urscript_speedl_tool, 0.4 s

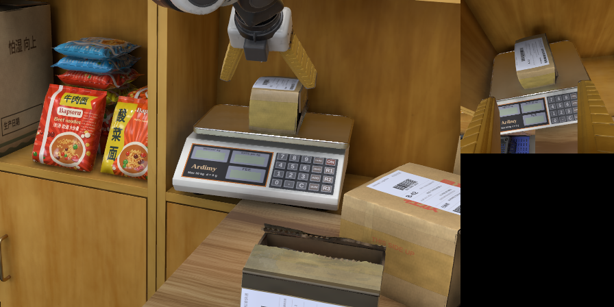R 73 239 1091, 16 68 72, 98 0 -22, 110. Camera 464, 1 32 95, 100 -4 0

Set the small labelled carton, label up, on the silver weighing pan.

speedl(in_tool([-0.011, 0.000, -0.028, 0.00, 0.00, 0.00]), a=5)
rq_move(1)
